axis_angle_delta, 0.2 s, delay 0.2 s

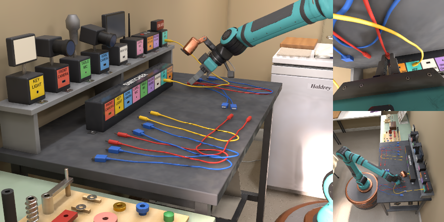R 660 -214 30, 69 7 -72, -10 99 0, 10. Camera 211 1380 463, 31 -89 -32, -94 -33 1

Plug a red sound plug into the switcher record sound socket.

position: 0.2 5.9 5.2; rotation: 0.00 -0.15 -0.99 3.0; gripper: 0.0
